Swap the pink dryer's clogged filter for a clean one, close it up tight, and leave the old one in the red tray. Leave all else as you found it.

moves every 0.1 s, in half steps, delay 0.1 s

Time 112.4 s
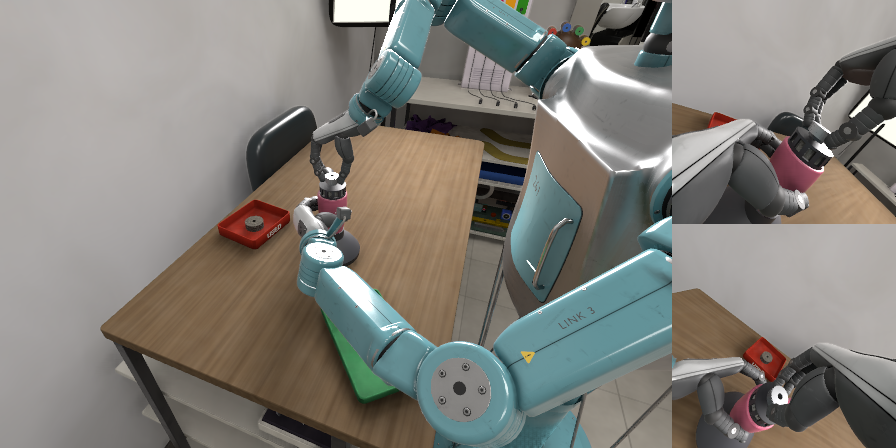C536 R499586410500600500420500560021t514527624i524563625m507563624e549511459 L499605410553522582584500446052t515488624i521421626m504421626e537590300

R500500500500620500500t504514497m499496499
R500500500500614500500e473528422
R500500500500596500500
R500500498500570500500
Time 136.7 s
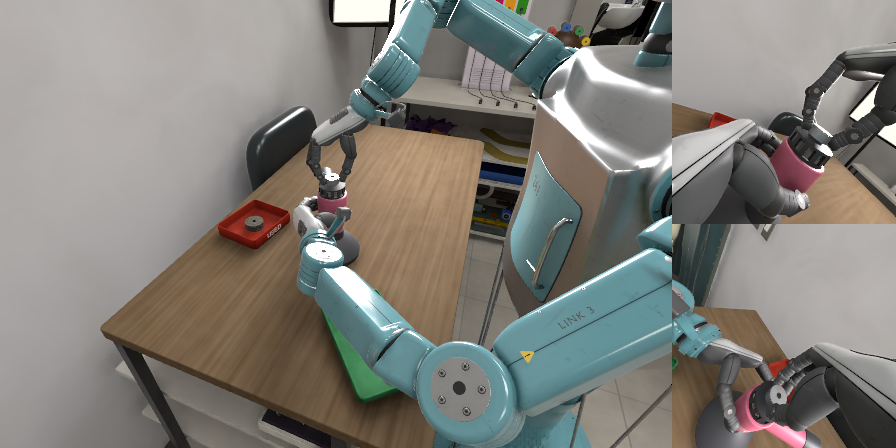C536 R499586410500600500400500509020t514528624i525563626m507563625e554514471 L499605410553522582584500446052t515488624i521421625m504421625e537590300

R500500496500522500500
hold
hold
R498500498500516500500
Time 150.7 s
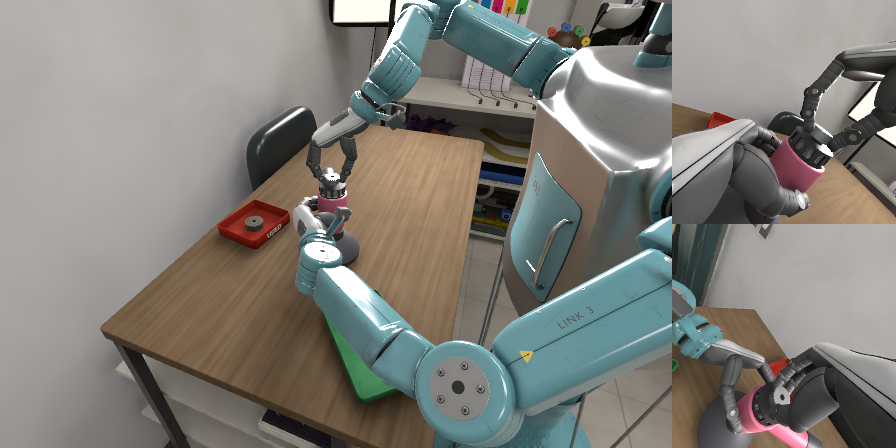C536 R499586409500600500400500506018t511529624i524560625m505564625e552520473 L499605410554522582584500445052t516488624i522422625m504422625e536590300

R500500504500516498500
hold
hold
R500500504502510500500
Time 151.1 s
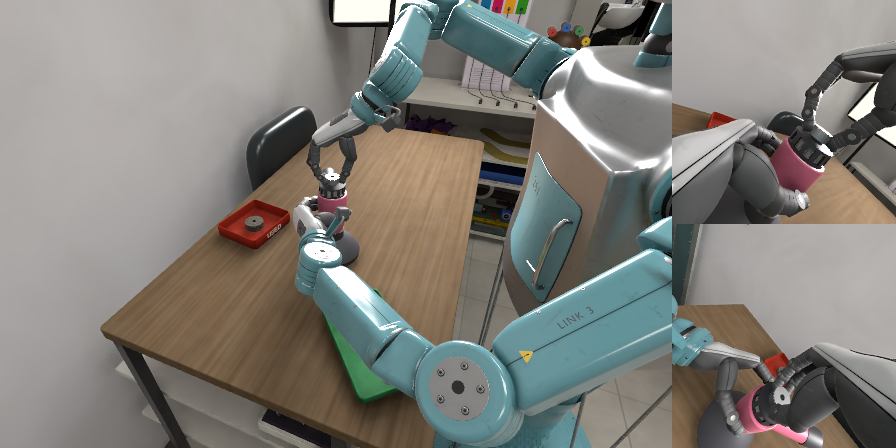C536 R499586409500600500401500515018t511528624i524559624m505564625e551519471 L499605410554522581584500445052t516488624i522422625m504422625e536590300

R500500504502518500500t517527489e494490484
R500500502500526498500
R502500504500532498500
R502500504502532498500
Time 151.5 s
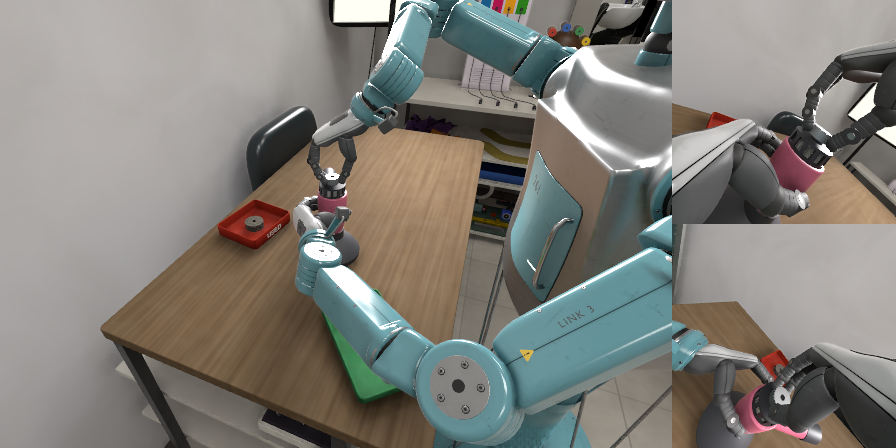C536 R499586409500600500403500524016t517529624i524557624m505564625e550518469 L499605410554522581583500445052t516488624i522422625m504422625e537590301

R502502502502524498500t493517494i499493498m501485495 Lt502462490i499524495m500513497
R504502500500514498500t491508498i499493498
Rt491508497i499492497m500488495
Rt493510496i499490496m499486494
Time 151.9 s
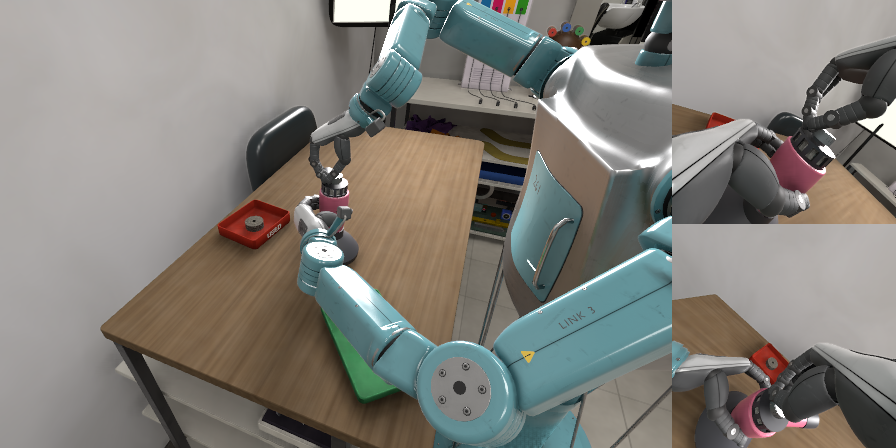C536 R498586409499600500408499540000t526546618i523555624m506558624e548518465 L499605410553522582584501446052t516489624i522422625m505422625e537590300

R508504500t493511495i499489496
Rt496510496i498490496
Rt494504499i498495498m499492496
R508502500t492491503i500505500m500502499
R508500500t491481505i501512501m500509500
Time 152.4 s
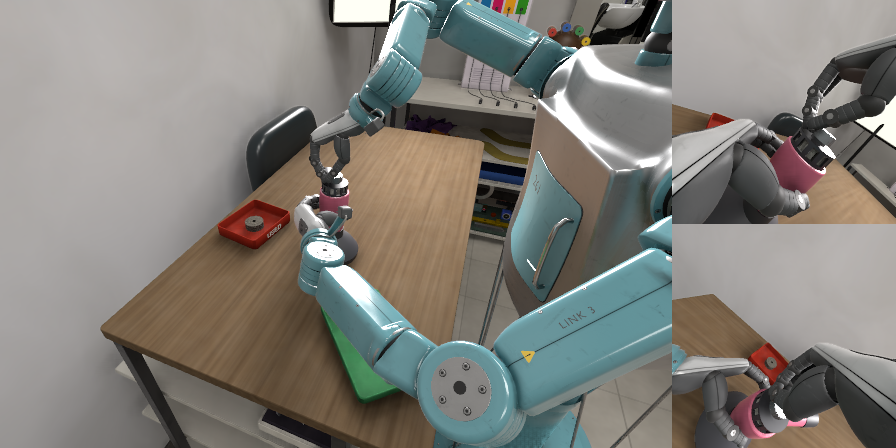C536 R498586409499600500409499541000t526546619i523554624m506557625e548518465 L499605411553522582584501446052t516489624i522422626m505422625e537590300

R508498500t490481505m500509500
R506492500t489478505m500508501
R508488500t487477505i500503501m500503501
R508484502t486478503
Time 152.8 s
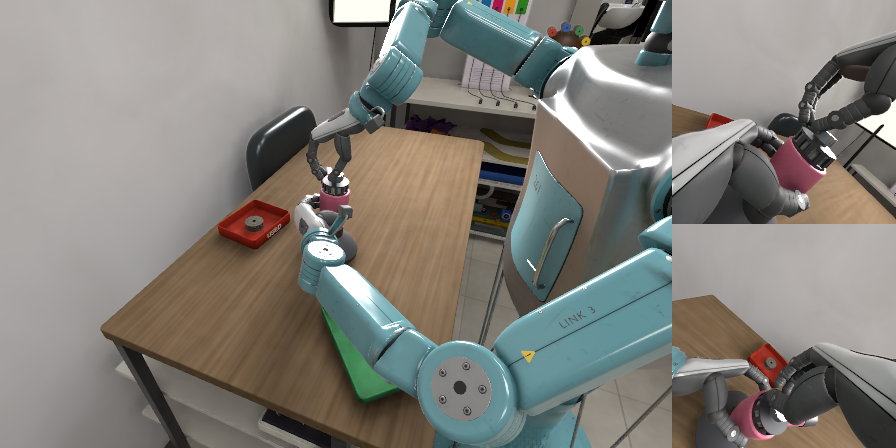C536 R498584409499600500409499541013t523539621i524566625m506567625e548517465 L499604411552522582584501446052t516489624i523422626m505422625e537590300

R504482502t488485501m500499500
R502484500t500501500
R500490498t505507500
Rt506509500
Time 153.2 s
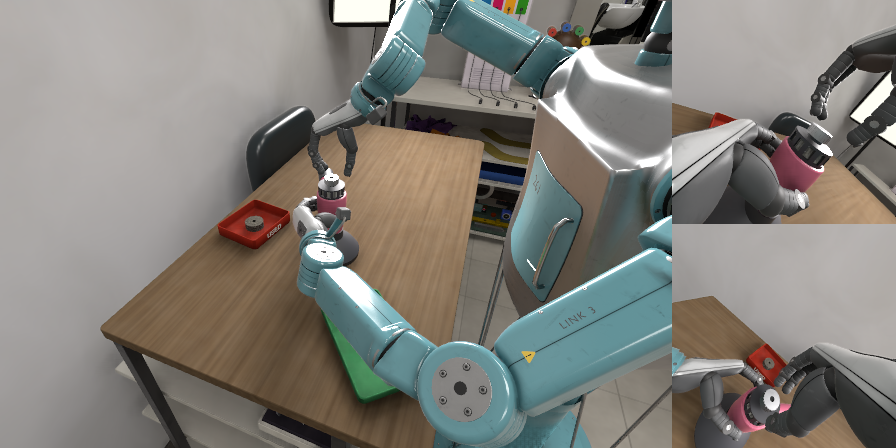C536 R499581409500600500409500541035t509517625i524567626m506567625e549516465 L499605410552522582584500446052t516488624i522421626m504421626e537590300

R500498500
hold
hold
Rt500499500i500502500m500502500
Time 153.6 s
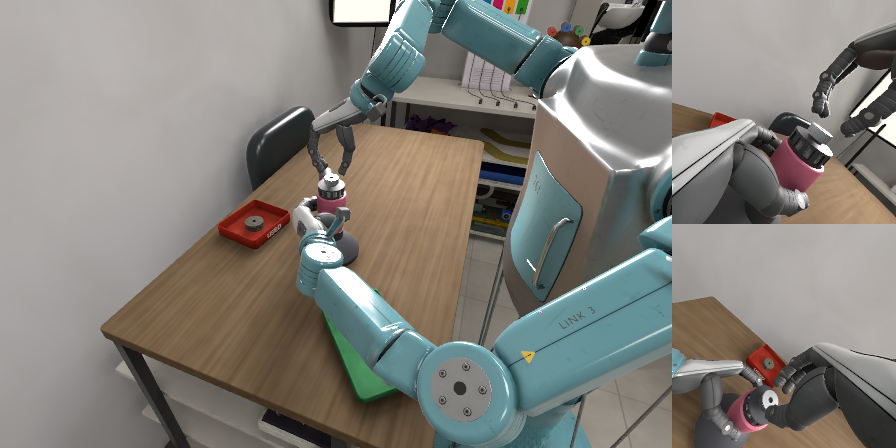C536 R499580409500600500409500541026t515526625i524567626m506567625e550515465 L499605410552522582584500446052t515488624i522421626m504421626e537590300

R500498500t500493500i500508500m500508500
Rt500490500i500510500m500510500
R500500500
R500500500
Re502494498
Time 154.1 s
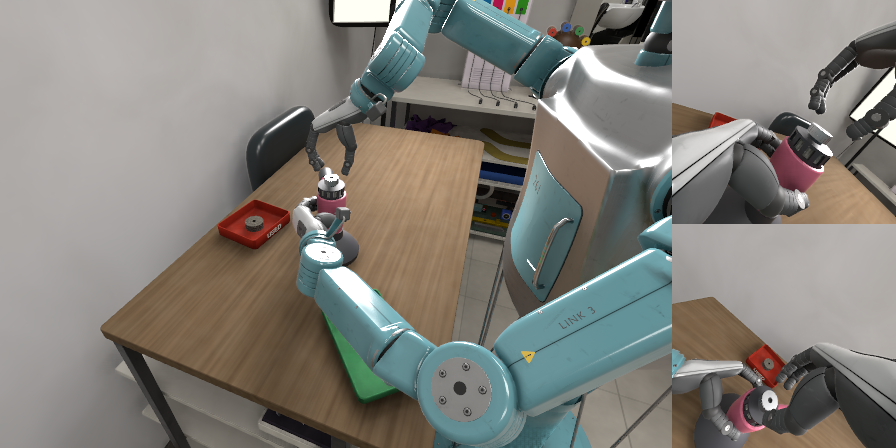C536 R499580409500600500409500541043t515518625i524576626m506576625e550515465 L499605410552522582584500446052t515488624i522421626m504421626e537590300

R498498500
hold
R498498500
hold
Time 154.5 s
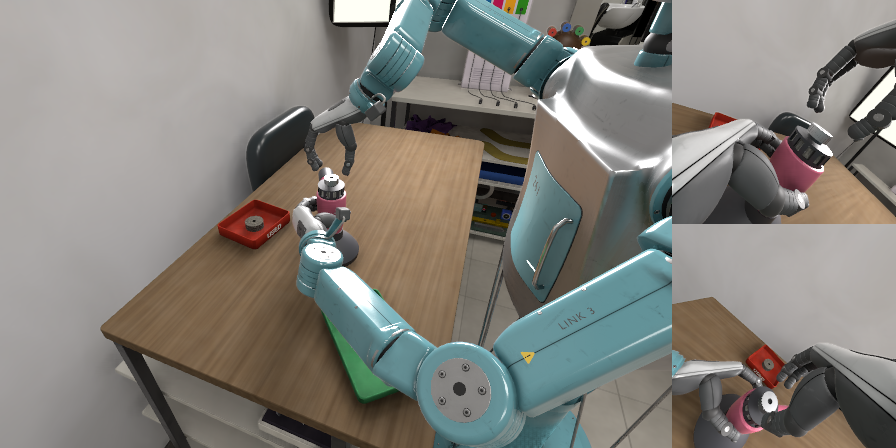C536 R499580409500600500409500541046t515516625i524577626m506577625e550515465 L499605410552522582584500446052t515488624i522421626m504421626e537590300

R500498500
R500498502
R500496502
hold
R498498500
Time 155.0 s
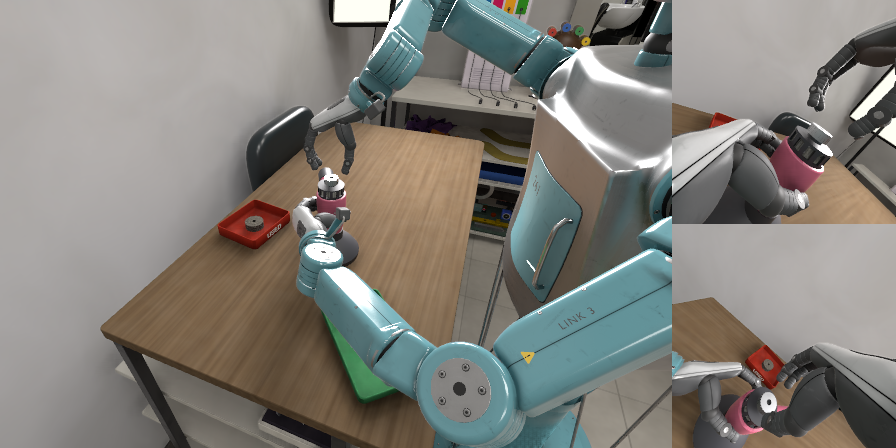C536 R498579409500600500409500541046t515516625i524577626m506577625e550515465 L498605410552522582584500446052t515488624i522421626m504421626e537590300

hold
hold
hold
R502494502 L502500502t502481497i499513498m500507498
R506488506500498500500 L502500500t500501500i500501500m500501500
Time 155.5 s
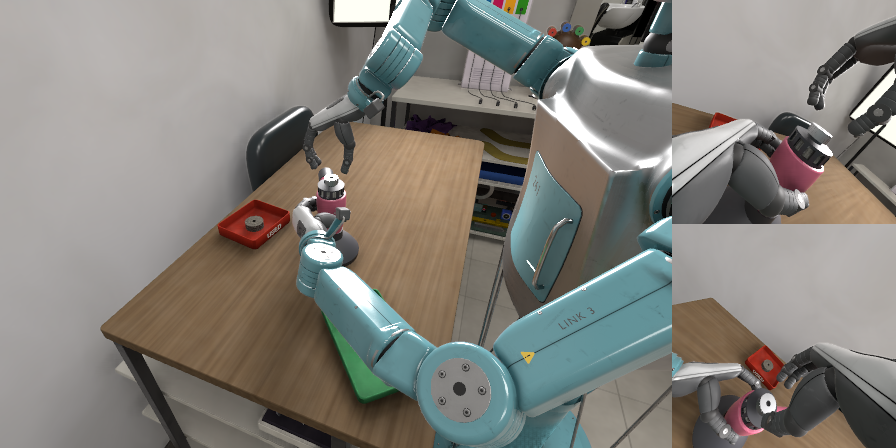C536 R498579409500600500409500541046t515516625i524577626m506577625e550514465 L498605410552522582584500446052t515488624i522421626m504421626e537590300

R514480516500494500500 Li500499500m500499500
R520476528500490500500 L504500502t500501500i500499500m500498500
R532474542500484500500 Lt500501500i500498500m500498500
R540474554500480500500 Lt500502500i500498500m500498500
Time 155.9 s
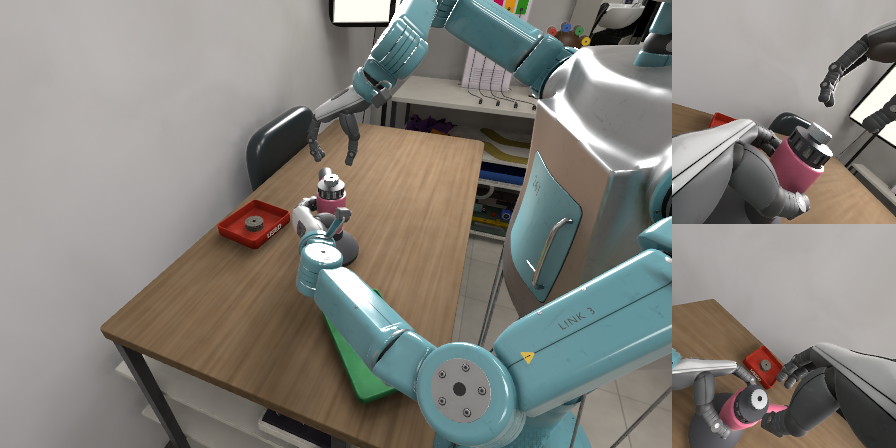C536 R501575412500600500407500537046t515516625i524577626m506577625e553513469 L499605410552522582584500446056t515490624i522419626m504419626e537590300

R544476560500476500500e567500578 Lt500507500i500492500m500492500
R546480562500476500500 L500500502t500510500i500485500m500488500
R548480564500476498500 L496498496t500512500i500480499m500485500
R546480562500478498500 L490496486i500490499m500491499
